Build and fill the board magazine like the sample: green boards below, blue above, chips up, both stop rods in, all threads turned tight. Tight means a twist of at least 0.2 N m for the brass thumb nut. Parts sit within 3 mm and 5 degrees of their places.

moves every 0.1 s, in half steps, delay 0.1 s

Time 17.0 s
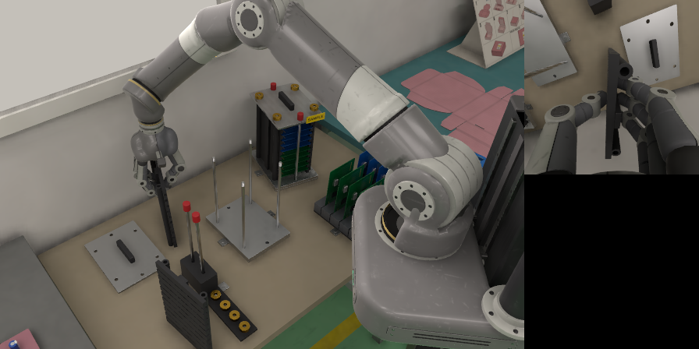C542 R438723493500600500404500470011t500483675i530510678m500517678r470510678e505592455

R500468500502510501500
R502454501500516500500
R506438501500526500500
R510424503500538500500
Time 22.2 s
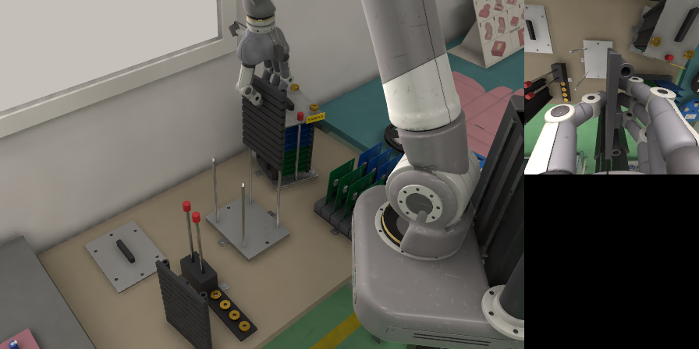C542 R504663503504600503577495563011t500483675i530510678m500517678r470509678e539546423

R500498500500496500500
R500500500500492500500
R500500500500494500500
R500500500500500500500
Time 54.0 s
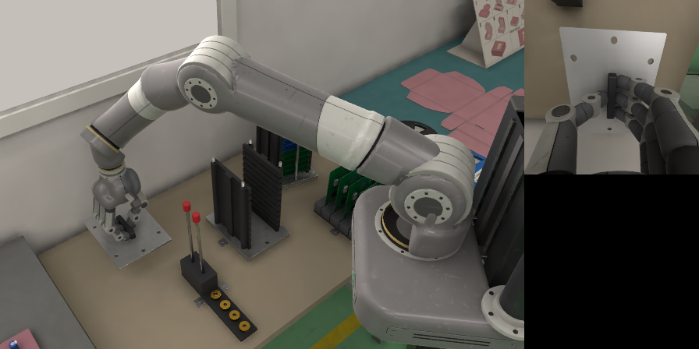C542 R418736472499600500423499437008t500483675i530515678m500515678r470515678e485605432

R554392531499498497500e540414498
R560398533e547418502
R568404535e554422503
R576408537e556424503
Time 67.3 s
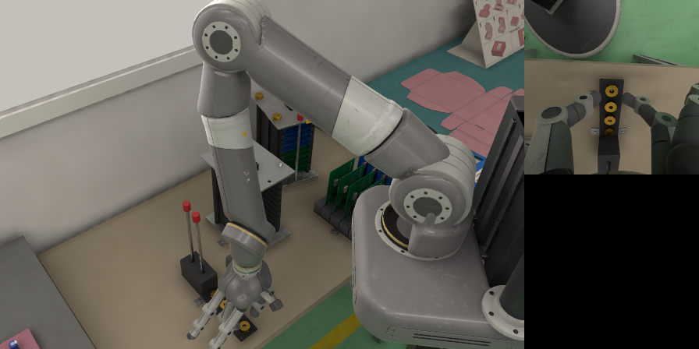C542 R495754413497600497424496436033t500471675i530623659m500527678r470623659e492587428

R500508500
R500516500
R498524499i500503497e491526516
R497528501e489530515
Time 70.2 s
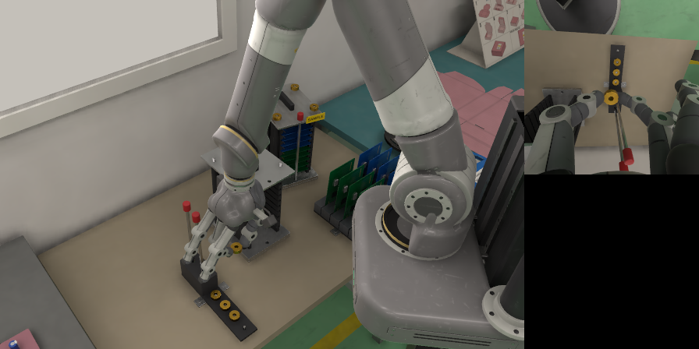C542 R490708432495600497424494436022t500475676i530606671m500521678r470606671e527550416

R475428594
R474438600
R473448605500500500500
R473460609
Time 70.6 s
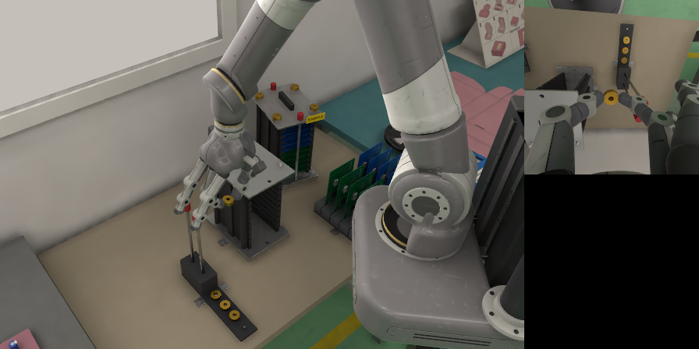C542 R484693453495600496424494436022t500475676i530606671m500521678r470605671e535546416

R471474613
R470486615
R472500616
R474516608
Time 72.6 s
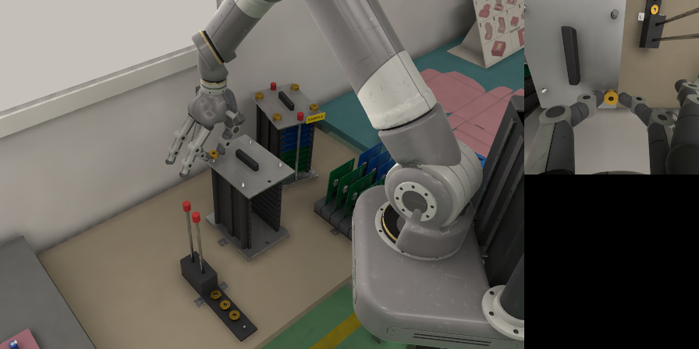C542 R473699496495600496424493436022t500475676i530606671m500521678r470605671e521563441

R500504500
hold
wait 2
R500502500
hold
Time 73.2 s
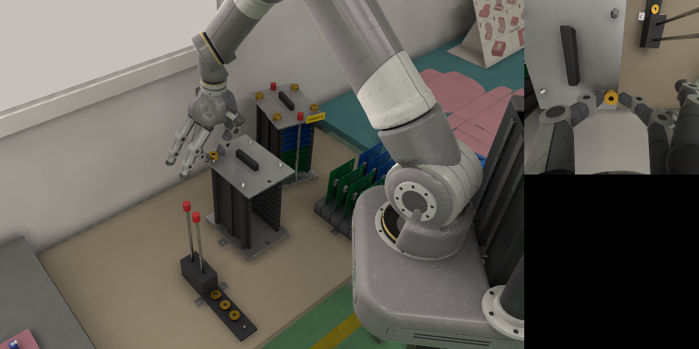C542 R473700496495600496424493436022t500475676i530606671m500521678r470605671e521563442

R500504500
Rt500503499m500496499
Rt500501500m500499500
Rt500499500m500501500
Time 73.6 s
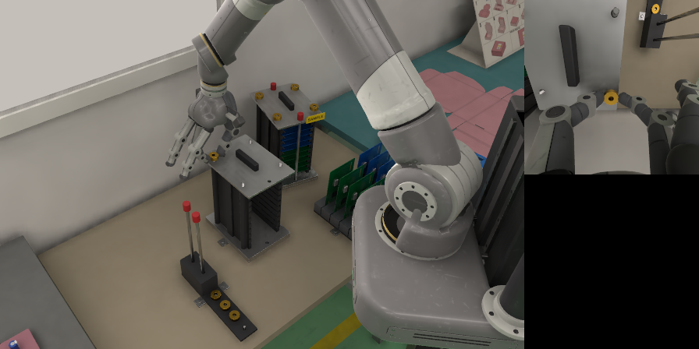C542 R473701496495600496424493436022t500475676i530606671m500521678r470605671e521564442

Rt500498500m500502500
Rt500496500m500503500
Rt500495500m500504500
Rt500497500i500505497m500504500r500505497
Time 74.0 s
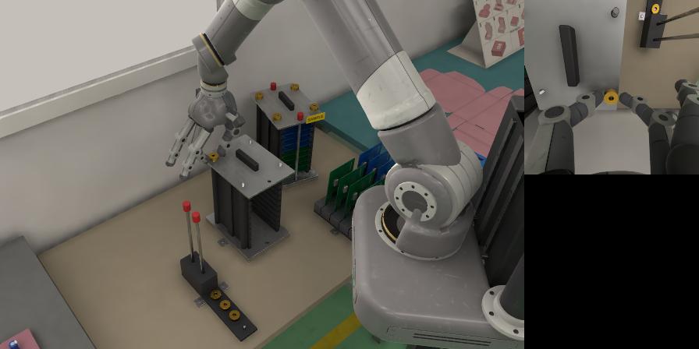C542 R473700496495600496424493436026t500473676i530606671m500523678r470605671e521564442

Ri500512492r500512492
Ri500513491r500514490
Ri500512491r500512490
Ri500508494r500508493
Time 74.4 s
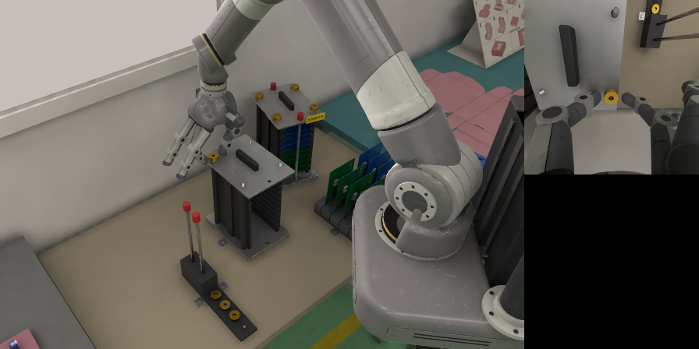C542 R473700496495600496424493436033t500471676i530615664m500527678r470615665e521564442

Ri500505496r500505495
Ri500503498r500503497
Rr500502499
hold
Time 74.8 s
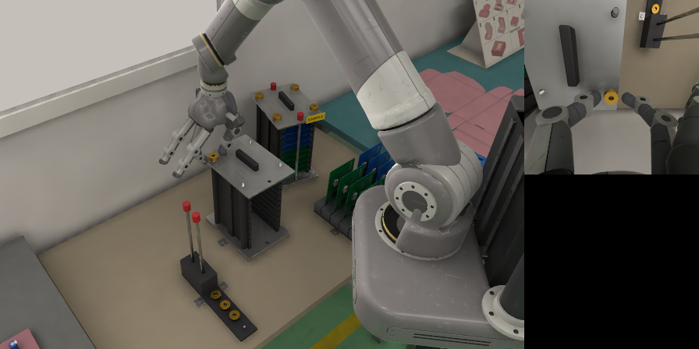C542 R473700496495600496424493436033t500471676i530624658m500527678r470623658e521564442

hold
R500488500i500502498
R501472498
R502460492e510480476
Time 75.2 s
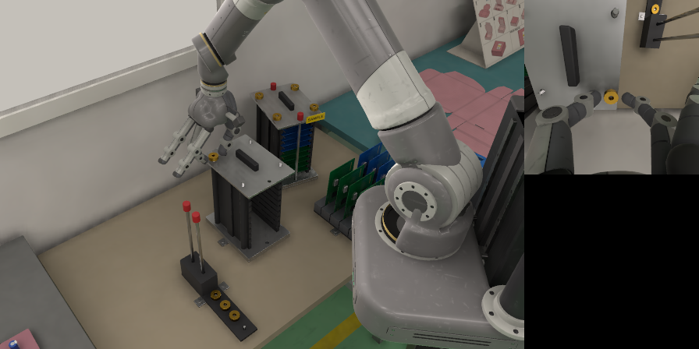C542 R473699497495600496424493436033t500471676i530623659m500527678r470625657e521563442

R507456481
R517458452
R530464425
R538478404
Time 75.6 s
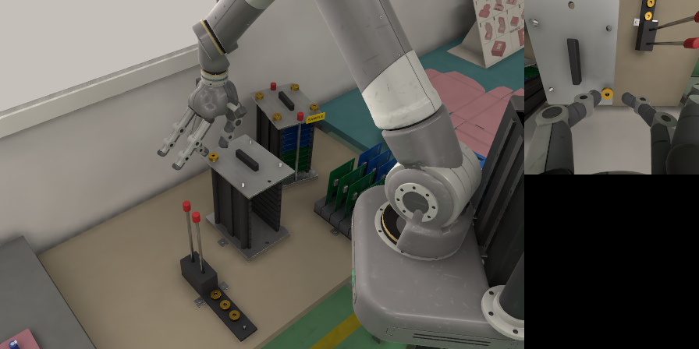C542 R475690491494600496424493436033t500471676i530623659m500527678r470625657e526557435

R539494393
R537510389
R533524392499500497500
R528538393
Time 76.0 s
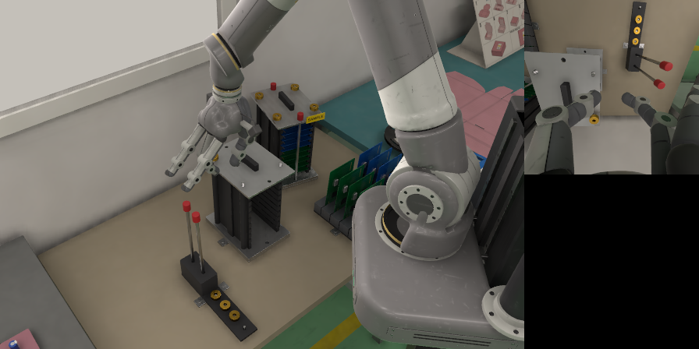C542 R484689468494600497424493436033t500471676i530623659m500527678r470625657e535548422

R521552397
R514564404
R512574412
R508584419501500498500
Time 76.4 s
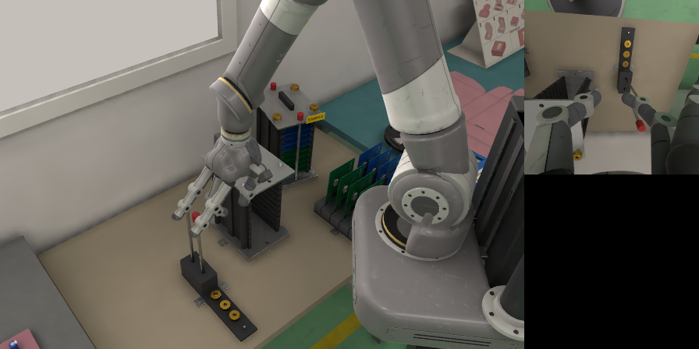C542 R489700446495600497424494436033t500471676i530623659m500527678r470625657e534547417

R504590426
R501596436
R499602446
R497608457
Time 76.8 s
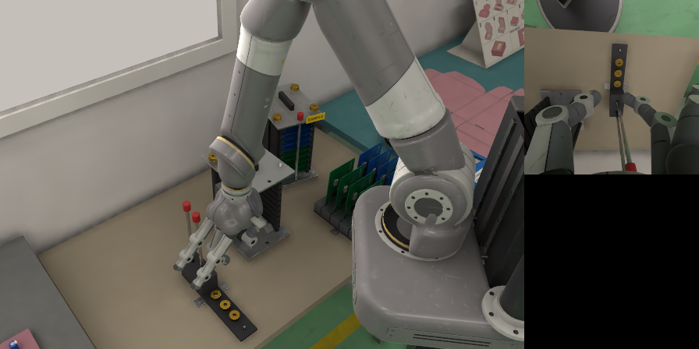C542 R490720429497600498423496436033t500471676i530623659m500527678r470625657e518556418

R495610465
R495602476
R496590486500500500500
R497566494
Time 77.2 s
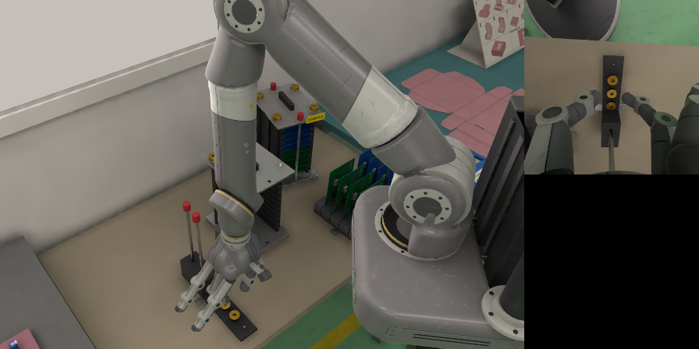C542 R489743421497600498423496436033t500471676i530623659m500527678r470625657e499576426

R498540499
R500518500
hold
hold
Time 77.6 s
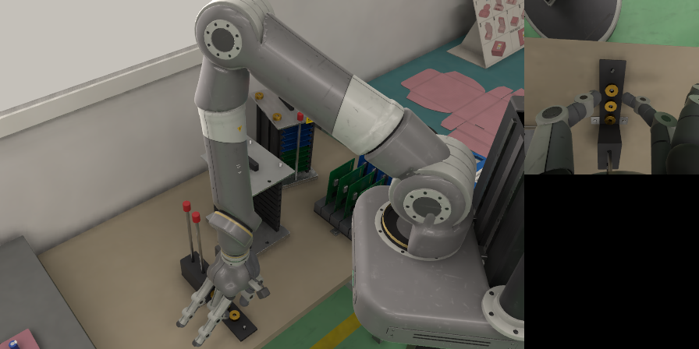C542 R489754420497600498423496436033t500471676i530623659m500527678r470625657e493586429

R499506502
R499514502e497516517
R500522500e493524519
R501528498e489528515
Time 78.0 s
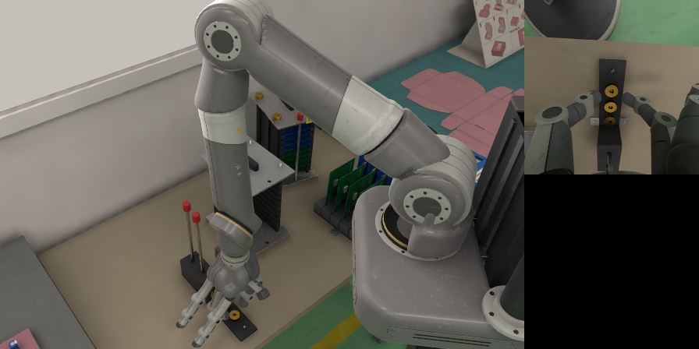C542 R489755421497600498423496436033t500471676i530623659m500527678r470625657e492588431

R498524499e490524508
R500516500t500505500i500502498m500495500e494516506
R500506500499500502500m500494500e499508506
Rt500505500m500494500e502502508
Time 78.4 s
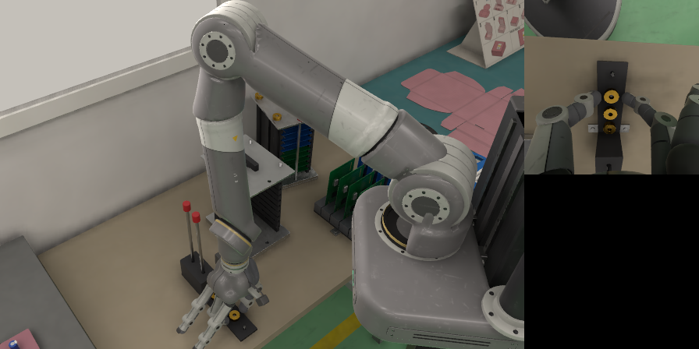C542 R489760420497600498423496436032t500471676i530623659m500526678r470625657e490593433

Rt500505500m500495500
Rt500502499i500502498m500496498
Rt500504498i500499501m500493497r500496503
Ri500496503r500494505
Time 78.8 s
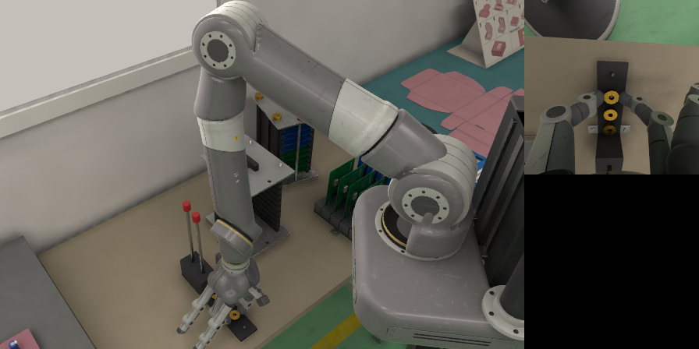C542 R488760420496600497423495436023t500476676i530622660m500522679r470625657e491593434

Rt500505499i500495504m500493498r500493506
Ri500495504r500492506
R500498500i500494504r500493506
R500486500
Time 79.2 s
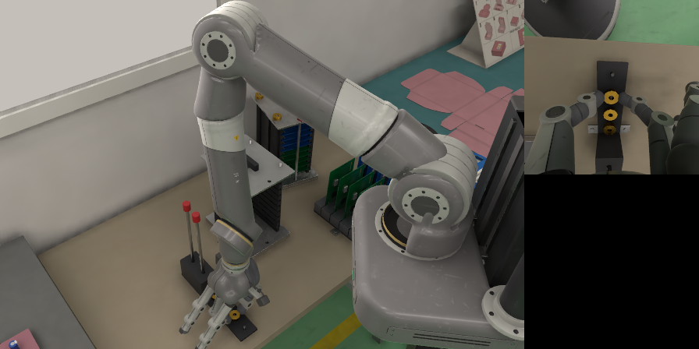C542 R488760420496600497423495436022t500476676i530617664m500521678r470617664e491593434

R502470501i500496503r500496503
R501442503i500495503r500499501
R499416506
R499398513
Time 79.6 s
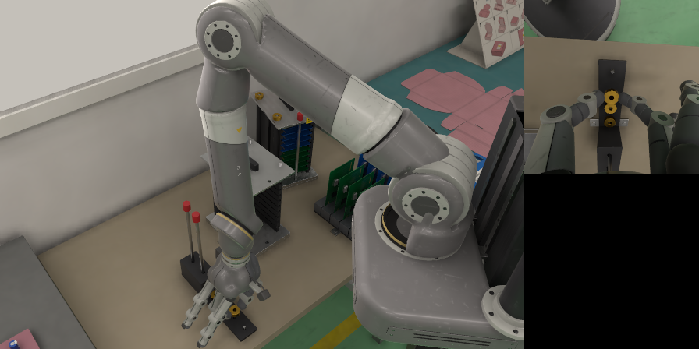C542 R488753421496600497423495436022t500476676i530611668m500521678r470612668e494586431

R498390520i500497502r500501499
R496388530
R496388539498500499500
R495392548
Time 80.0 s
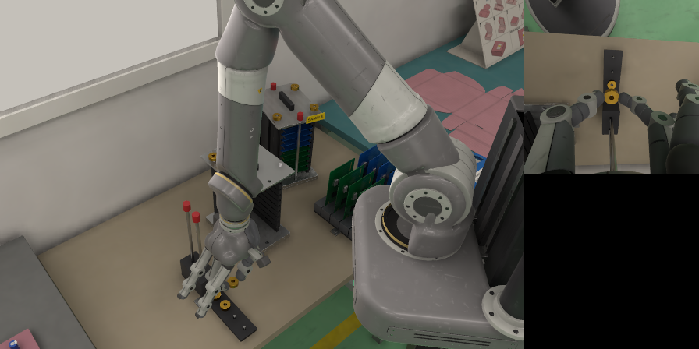C542 R488730425496600497423495436022t500476676i530606671m500521678r470611668e509563422

R496398555500500500500
R495402564
R497408572
R500418583498500499500
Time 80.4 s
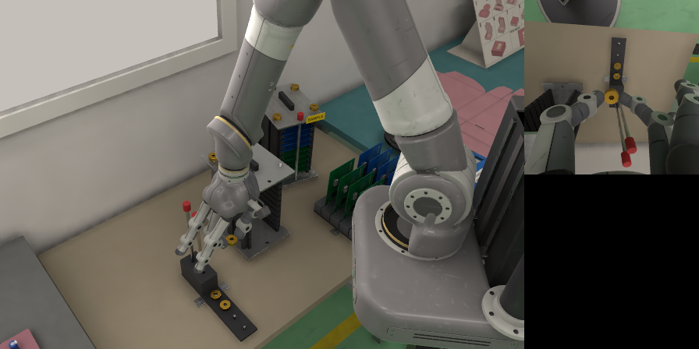C542 R487707437495600497424494436022t500476676i530605671m500521678r470609669e528549416

R503430594e536486505
R510450606
R515472609
R520504597
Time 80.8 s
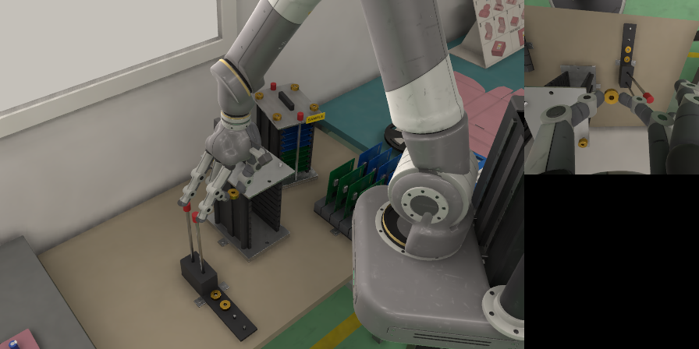C542 R488691457495600496424493436022t500476676i530605671m500521678r470609669e538545417

R521528579
R513534545
R504528516
R501516503502500501500
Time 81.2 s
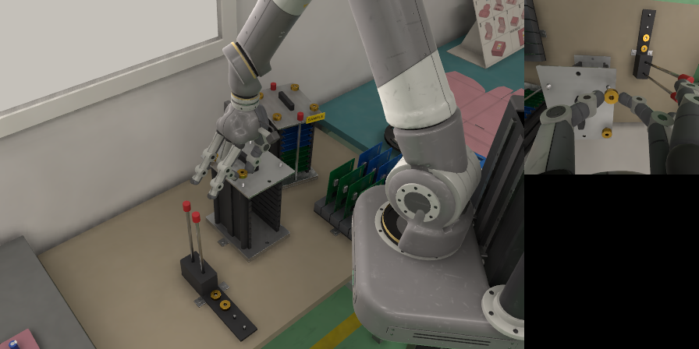C542 R492695474495600495424493436022t500476676i530605671m500521678r470609669e534549427

hold
hold
hold
R501504498
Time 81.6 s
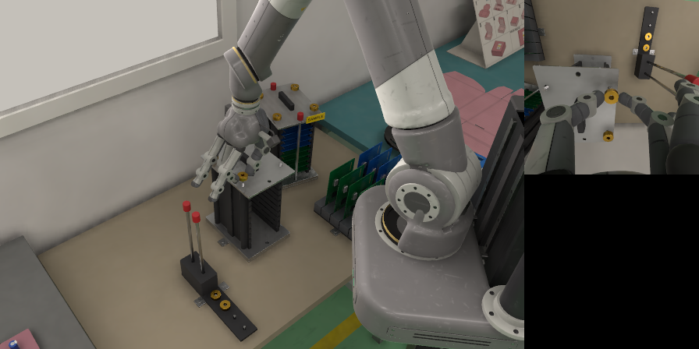C542 R492697474495600496424493436022t500476676i530605671m500521678r470609669e533550428

R503508499
R503508499
R501506498
R501504498
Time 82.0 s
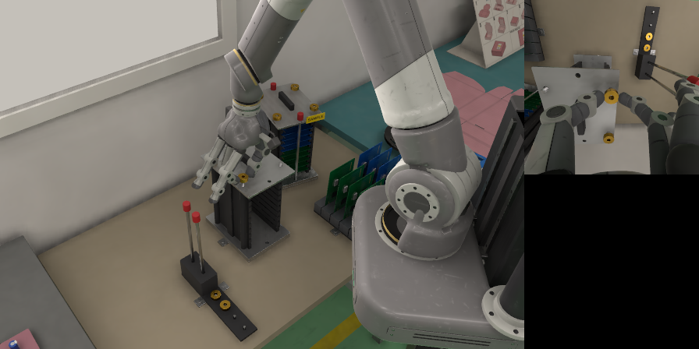C542 R493698474495600496424493436022t500476676i530605671m500521678r470609669e533551429

R500504500
hold
R500502500
R500502500
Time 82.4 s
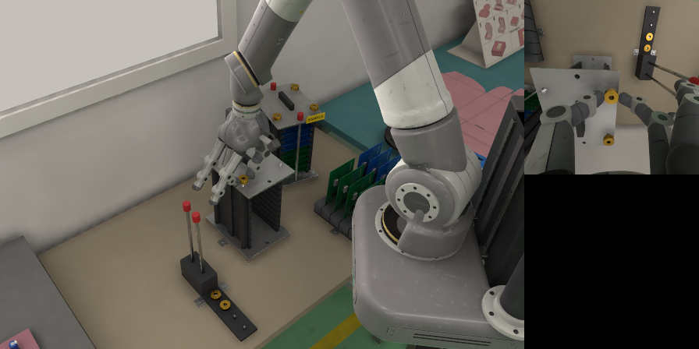C542 R493699474495600496424493436022t500476676i530605671m500521678r470609669e532551429

hold
hold
R500502500
hold
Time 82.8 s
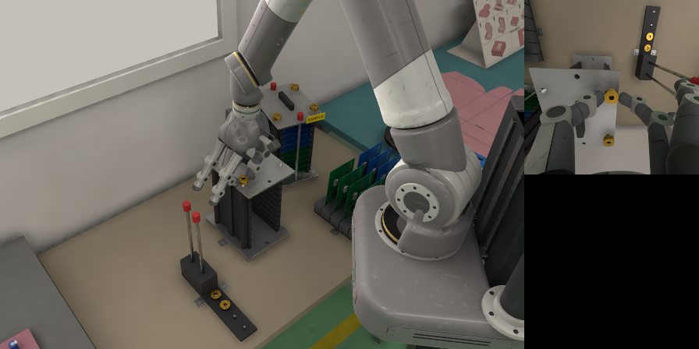C542 R493699474495600496424493436022t500476676i530605671m500521678r470609669e532551430

R500504500
R500504500t500504499m500495499r500503498
Rt500501500m500498500r500501499
Rt500499500m500501500r500501500
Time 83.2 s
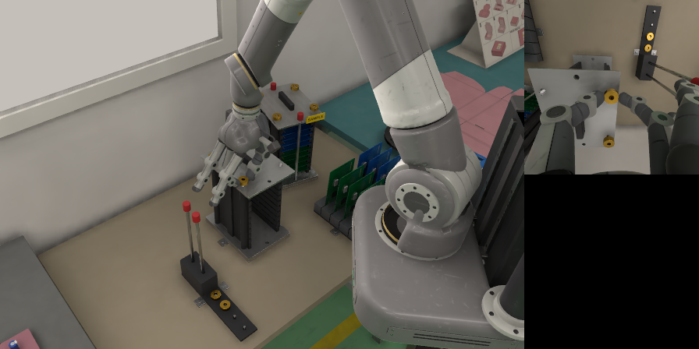C542 R493700474495600496424493436022t500476676i530605671m500521678r470609669e532552430

Rt500497500m500502500r500499501
Rt500496500m500503500
Rt500495500m500504500
Ri500509494r500507495
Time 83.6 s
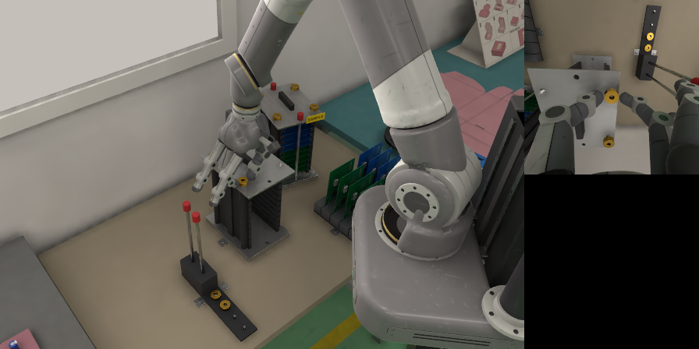C542 R493700474495600496424493436027t500474676i530605671m500524679r470610669e532552430

Ri500514490r500509493
Ri500515489r500512490
Ri500511492m500501499r500509492
Ri500507495r500509492
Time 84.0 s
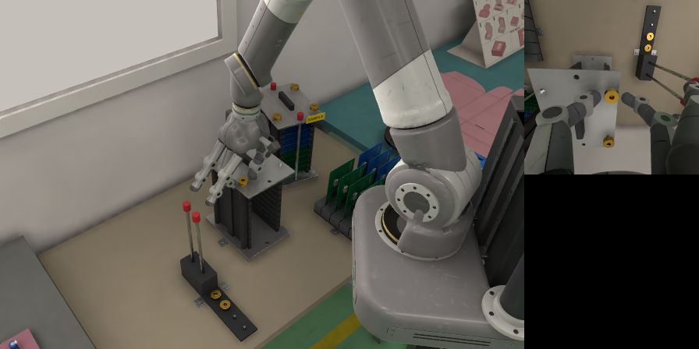C542 R493700474495600496424493436033t500470676i530617663m500527679r470616665e532552430

Ri500503497
hold
Rr500503497
Ri500501499r500503497
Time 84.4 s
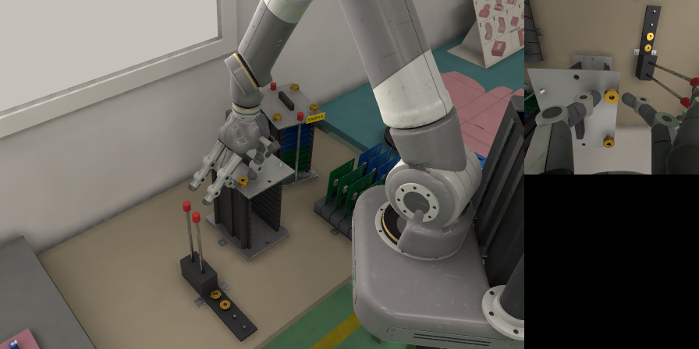C542 R493700474495600496424493436034t500470676i530624658m500527678r470620661e532552430

R500498500
R500486500r500503497
R501470498r500506494
R500458493
R502454480
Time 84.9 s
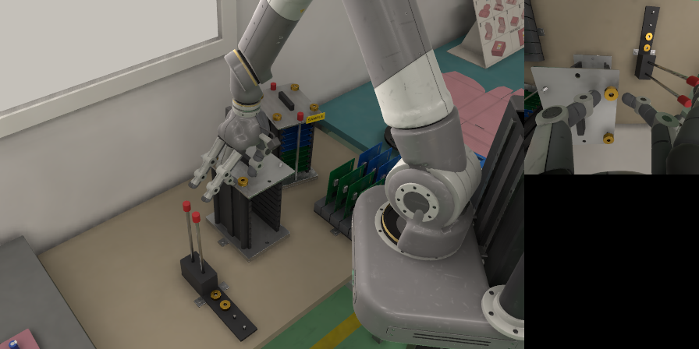C542 R493697474495600496424493436034t500470676i530624657m500527678r470618663e533550428

R507460453
R510474423
R506502399
R495530393500500500500
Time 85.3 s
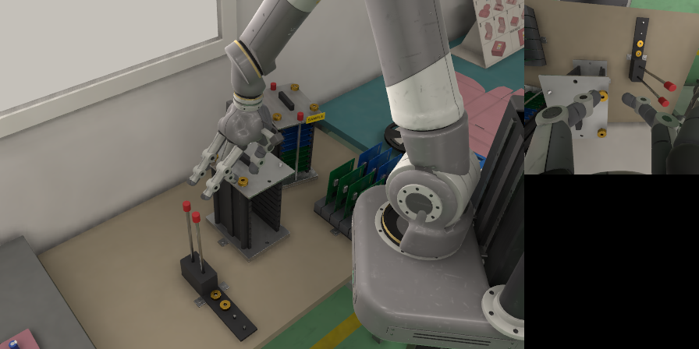C542 R494689464495600496424493436034t500470676i530624657m500527678r470619662e541545419

R485558403502500501500
R478578415503500502500
R477594429503500502500
R474602441505500503500
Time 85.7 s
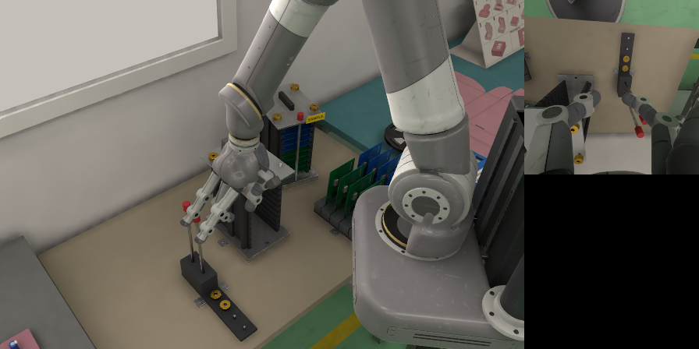C542 R491700442494600498423494436034t500470676i530624657m500527678r470619662e535546415

R474608453505500503500
R478612462505500503500
R480614470
R484616477
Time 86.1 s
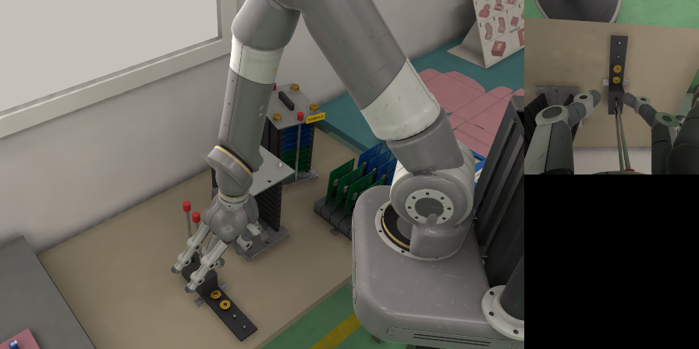C542 R486724431493600502423496436034t500470676i530624657m500527678r470619662e513559418

R487608486
R492596493
R497570498e463568539
R498544499e481544528
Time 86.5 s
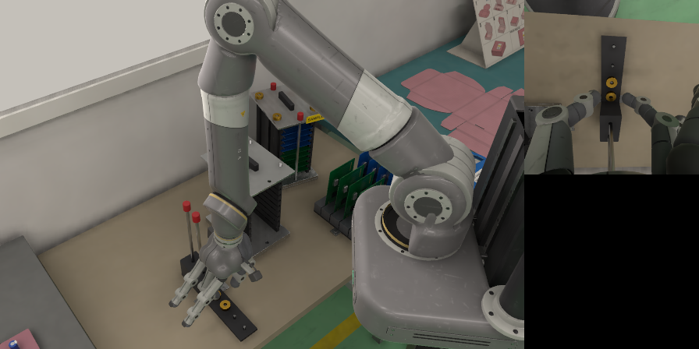C542 R483748427493600503423496436034t500470676i530624657m500527678r470619662e496580426

R499520502e493522517
R502506501e499508509
R500500500e501500503
Re502500501
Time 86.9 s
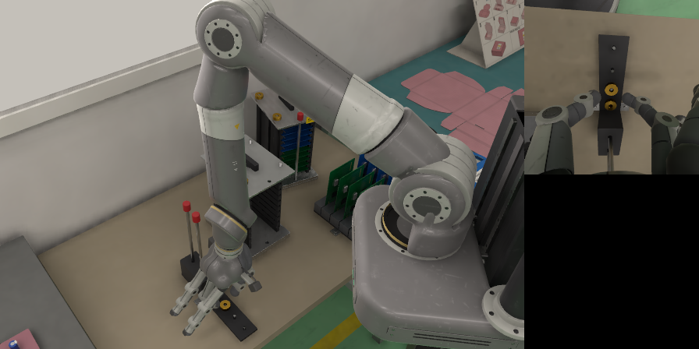C542 R483754427492600503423496436034t500470676i530624657m500527678r470619662e493586430

hold
hold
R500506500
R500516500
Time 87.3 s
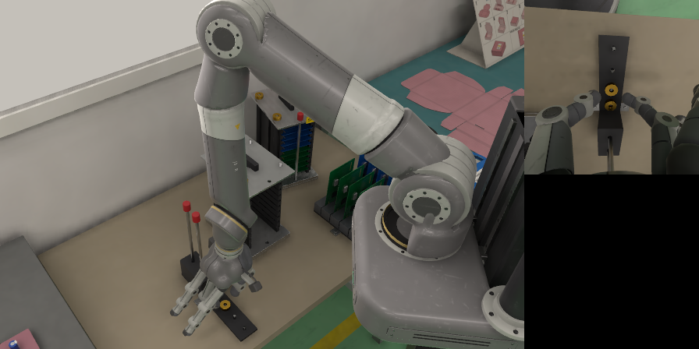C542 R483754427492600502423496436034t500470676i530624657m500527678r470619662e493586430

R500524500
R500526500
R497522501
R500516500t500505499m500497500
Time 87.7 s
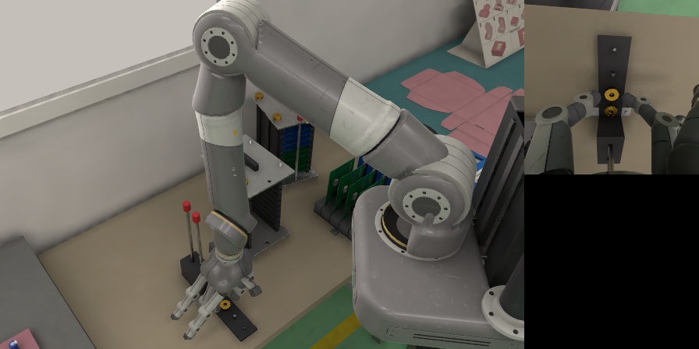C542 R483758427492600502423496436034t500470676i530624657m500527678r470619662e491591432

R500508500502500501500t500506499m500496500
Rt500506500
Rt500505500m500496500
R500500500500498500500t500505500m500496500
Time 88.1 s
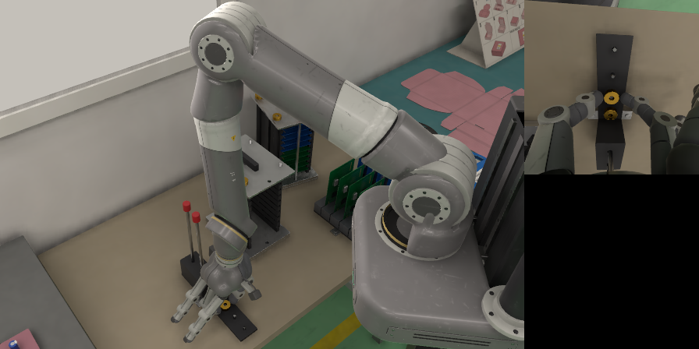C542 R483761427492600503423496436026t500475676i530624657m500524678r470619662e490593432

Rm500496500
Rt500501500m500499500
Rt500503499i500496504m500495498r500503497
Ri500493506r500499500
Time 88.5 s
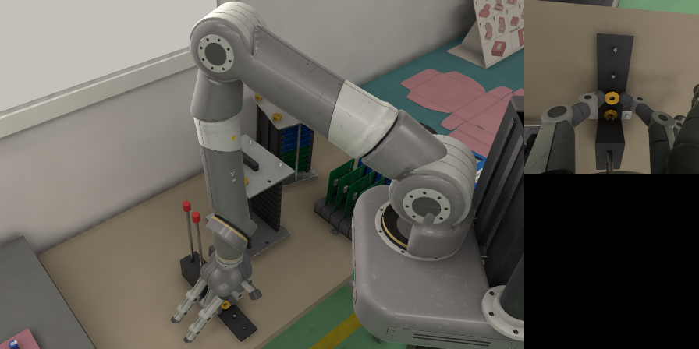C542 R483761427492600503424496435021t500477676i530624657m500522678r470619662e490593432

Rt500505498i500493506m500494498r500498501
Ri500492506r500499501
Ri500492506r500501499
Rt500504499i500492505
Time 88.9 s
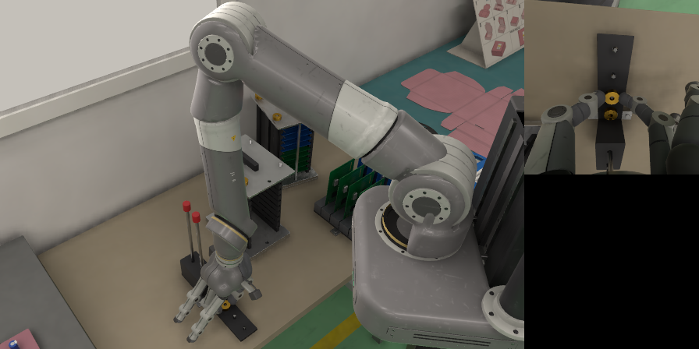C542 R483761427492600503424496435020t500478676i530616664m500521678r470613667e490593432

Ri500494504r500500499
Ri500495503r500497502
Ri500496502r500494504
Ri500497502r500493504
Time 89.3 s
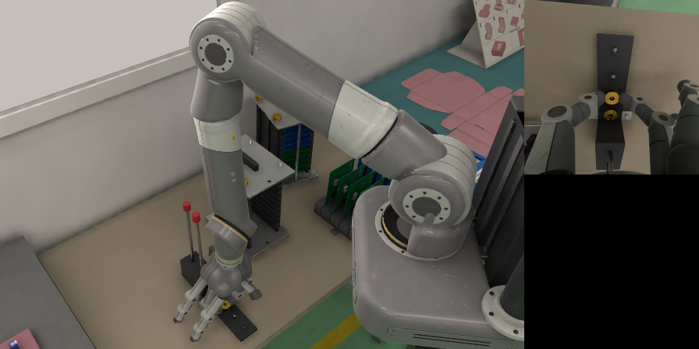C542 R483761427492600503424496435020t500477676i530608669m500521678r470612667e490593432

R500492500
R500478500
R500452500
R503420502
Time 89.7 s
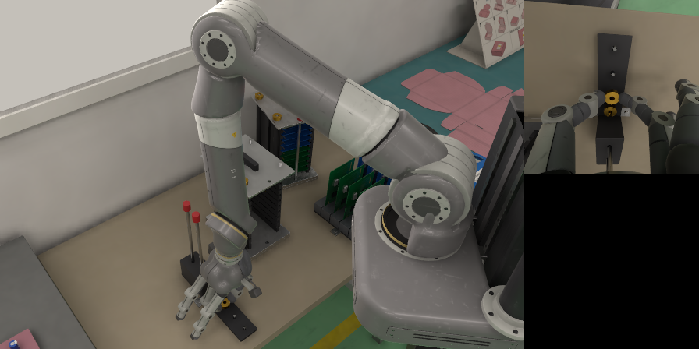C542 R483757427492600503424496435020t500478676i530606671m500521678r470606670e491591431

R509396505
R515386511
R520384517
R525384524
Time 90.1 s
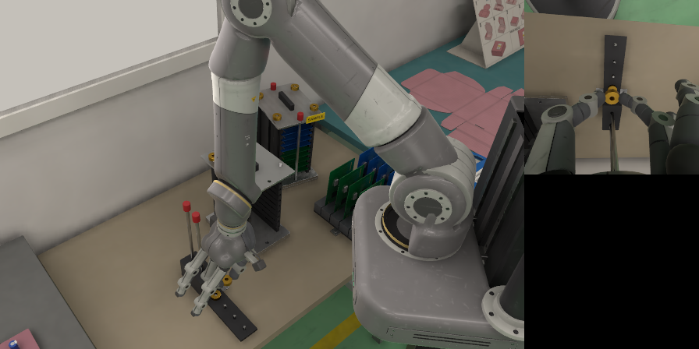C542 R485734429491600503424495435020t500478676i530606671m500521678r470606670e503570424

R534386534
R540390542e608422461
R543394553e610434467
R546404564498500499500e605450475
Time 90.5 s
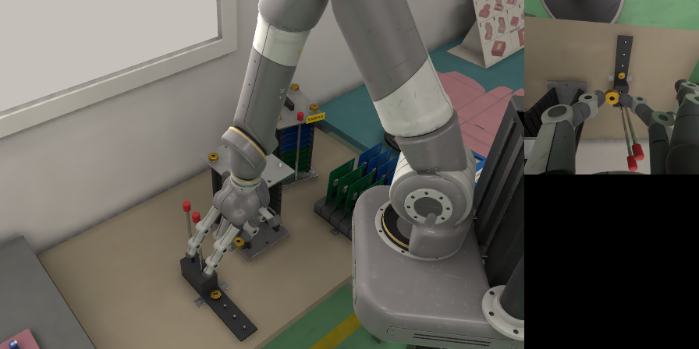C542 R493709437491600503424495435020t500478676i530606671m500521678r470606670e526550416

R550416578
R550426589500502500500
R547442602
R544460611
